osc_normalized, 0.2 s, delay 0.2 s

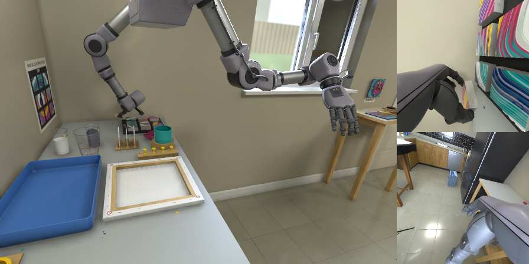R 557 -412 251, 28 -10 -95, -47 -88 -5, 96, tips 15 -12 123, 26 105 124, 5 106 125, -16 106 122, -40 102 103. L -120 483 69, -65 38 -66, -42 -90 -10, 33, tips 15 -13 124, 23 -79 125, 5 -43 65, -12 -41 58, -27 -38 53. Base. Camera -204 -852 474, 39 84 -37, 92 -39 6

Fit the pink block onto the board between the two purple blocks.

[0.000, 0.000, 0.000, 0.000, 0.000, 0.000, -1.00, 0.000, 0.000, 0.000, 0.000, 0.000, 0.000, 0.000, 0.000, 0.000, 0.000, 0.000, 0.000, 0.000, 0.000, 0.000, 0.183, -0.076, 0.013, 0.002, 0.000, -0.231, 0.62, 0.000, 0.000, 0.000, 0.000, 0.000, 0.000, 0.000, -0.006, -0.004, -0.001, -0.005, -0.007, -0.002, -0.006, -0.007, 0.000, 0.000, 0.000]
